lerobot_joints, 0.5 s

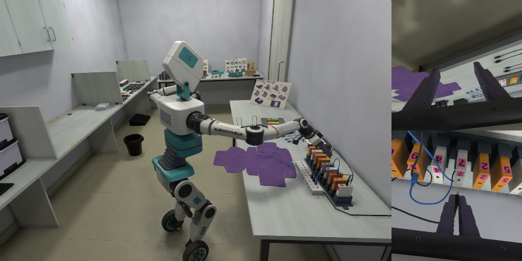R joints 90 69 -91 67 -118 54 -137, 625 -656 173, 57 -40 -72, 58 82 0, 9. L joints 116 91 -104 115 -67 70 147, 427 330 212, 33 -47 -82, 82 58 0, 70. Torso joints 321. Base. Camera -564 -1269 860, 45 80 -40, 86 -51 -6
{"right_j1.pos": 89.9, "right_j2.pos": 69.0, "right_j3.pos": -91.0, "right_j4.pos": 67.1, "right_j5.pos": -117.7, "right_j6.pos": 53.7, "right_j7.pos": -136.8, "right_grip.pos": 7, "left_j1.pos": 115.6, "left_j2.pos": 91.4, "left_j3.pos": -104.1, "left_j4.pos": 114.5, "left_j5.pos": -67.3, "left_j6.pos": 70.4, "left_j7.pos": 147.5, "left_grip.pos": 55, "t1.pos": 320.9, "forward.pos": 0.0, "left.pos": 0.0, "turn_left.pos": 0.0}

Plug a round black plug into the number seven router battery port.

{"right_j1.pos": 87.7, "right_j2.pos": 68.4, "right_j3.pos": -91.6, "right_j4.pos": 66.5, "right_j5.pos": -118.4, "right_j6.pos": 51.7, "right_j7.pos": -135.5, "right_grip.pos": 0, "left_j1.pos": 115.6, "left_j2.pos": 91.4, "left_j3.pos": -104.1, "left_j4.pos": 114.5, "left_j5.pos": -67.3, "left_j6.pos": 70.4, "left_j7.pos": 147.5, "left_grip.pos": 55, "t1.pos": 320.9, "forward.pos": -0.2, "left.pos": 0.0, "turn_left.pos": 0.0}
